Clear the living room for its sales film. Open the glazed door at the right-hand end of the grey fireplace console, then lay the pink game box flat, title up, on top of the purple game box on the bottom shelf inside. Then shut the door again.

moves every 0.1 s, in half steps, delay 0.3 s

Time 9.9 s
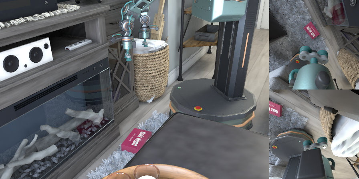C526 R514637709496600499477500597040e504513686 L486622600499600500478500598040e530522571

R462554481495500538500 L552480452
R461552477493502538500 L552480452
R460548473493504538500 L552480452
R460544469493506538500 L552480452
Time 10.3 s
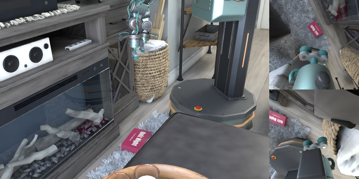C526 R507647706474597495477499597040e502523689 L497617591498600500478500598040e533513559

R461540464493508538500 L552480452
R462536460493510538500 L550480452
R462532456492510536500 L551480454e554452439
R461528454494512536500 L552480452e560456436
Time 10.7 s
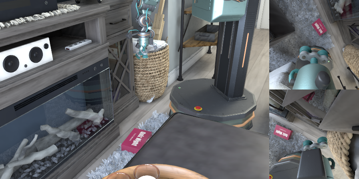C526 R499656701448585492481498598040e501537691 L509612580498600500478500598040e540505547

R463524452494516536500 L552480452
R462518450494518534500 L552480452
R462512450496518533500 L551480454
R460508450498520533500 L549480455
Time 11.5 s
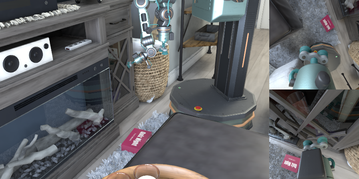C526 R482663681412548505506500600040e506564706 L532601560498600500478500597040e559494525

R455490453505526528500
R454488458509526525500
R459488463508524523500
R463490466508522521500
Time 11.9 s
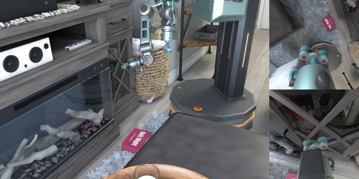C526 R473661672407528523525501597040e512579705 L536600557499600500478500597040e564492521

R469494475507516515500
R479498484506510509500
R486502488503506504500
hold
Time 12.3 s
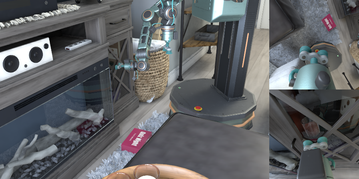C526 R465657665410511542542501591040e519588694 L536600558499600500478500597040e564492521

hold
hold
hold
L496504499
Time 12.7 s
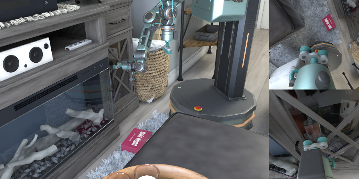C526 R463656663411508545545500589040e521590689 L536600558499600500478500597040e564492522

R496512499 L493504497
R495514497 L493506497
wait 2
R492506501500500500460
R478506512
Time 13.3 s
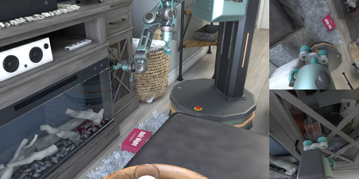C526 R463657663411508545545500589040e521591688 L535601557499600500478500597040e564493522

R464506525502498500500
R458508526
R458508524
R465508519
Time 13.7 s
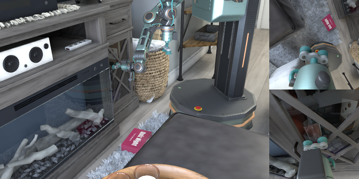C526 R460657665411508545545500589000e521590688 L535601557499600500478500597040e563493522

R463506521
R463506521
L494504501
R469506518 L494504501
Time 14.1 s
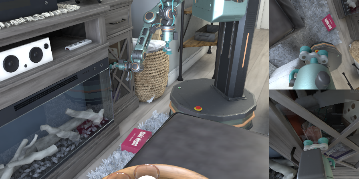C526 R456657668411508544544500590000e521590688 L536600557499600500478500597040e564493521

R474506515500498500500
R485506509500494500500
R498504502500490498500
R519504491500484498500
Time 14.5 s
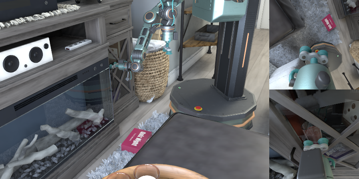C526 R456657668411508544544500590000e521590688 L535600557499600500478500597040e564493522

R537504481499476496500
R557504475499472494500 L500500500
R562506483499476492500
R567506488498476490500 L498502500
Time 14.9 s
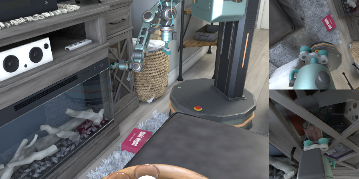C526 R458657666408508538538500592000e519589690 L535601557499600500478500597040e563493521

R568506492498476490500 L498502500
R559506499498478490500
R552506505498482490500
R541506511498486490500
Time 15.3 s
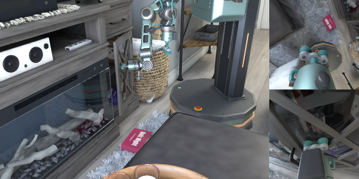C526 R472657660402510518518500598000e515583692 L535601557499600500478500597040e564493521

R531506515499490492530 L498502502
R521506516499494494500
R513506516499496494500
R506506513 L498502500
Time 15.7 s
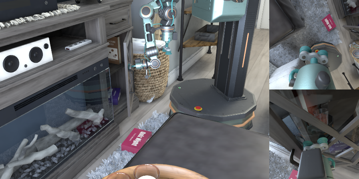C526 R482657659401513505504499600000e513579690 L535601557499600500478500597040e564493522

R505506505
R519508505
R531508504
R538508505 L496502501
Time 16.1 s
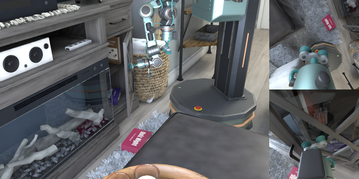C526 R485657660401515502502500600040e512578691 L535600557499600500478500598040e563493522

R536508506
R521508506
hold
R499508504
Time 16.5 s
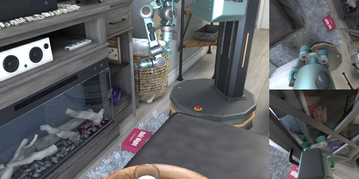C526 R492657660401516502502499600040e513579691 L535600557499600500478500597040e564493521

hold
hold
R494508503
R491508504
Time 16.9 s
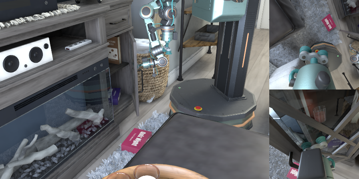C526 R493657660401516502502499600040e513580691 L535600557499600500478500597040e564493522

R484508503
R478508504
R480508504
R484508503
R491508504
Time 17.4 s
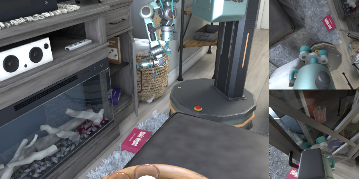C526 R492657660401516502502499600040e513579691 L535600557499600500478500597040e563493522

hold
hold
R511508504
R523506504498500498500
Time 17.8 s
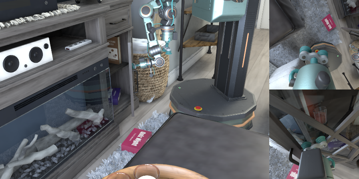C526 R489657660401516502502499600040e513578691 L535600557499600500478500597040e563493522

R537508503495498493500
R545512502494494487500
R545518500489490482500
R540524499485488476500
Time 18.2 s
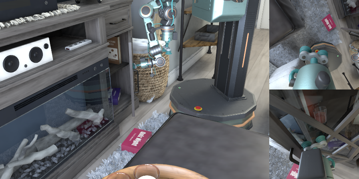C526 R491657660401516502502500600040e513579691 L535600557499600500478500597040e563493522

R538526495485486472500
R535526492484486468500
R530524484486486466500
R526522477488488466500
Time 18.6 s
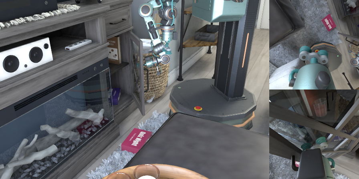C526 R500658660404528493495507600040e511576691 L535600557499600500478500597040e563493522

R528522462487490462500
R526522444490490459500
R523522427497490460500
R524524408501490459500
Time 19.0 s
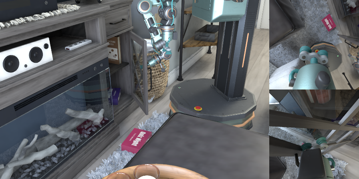C526 R506661659414546481488519597040e509568685 L535600558499600500478500598040e563493522

R498504498503500504500 L495506495
hold
hold
L494502503500502500500
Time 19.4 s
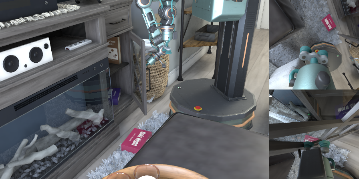C526 R507661657425560473490530595040e507559679 L535600558499600499478500598040e563493522

R505508495 L492504503
R501508496 L494506501
R497506496
R493506497502502500500 L496504501
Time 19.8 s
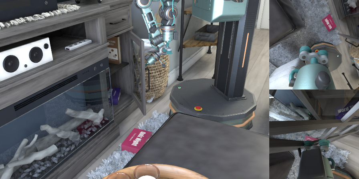C526 R506661657424559473489529595040e506559679 L535600557499600500477500597040e564493521

R487506496502506500500 L496504499
R481506497502508500500
R477506498502510500500
R477504498500510502500 L500504498
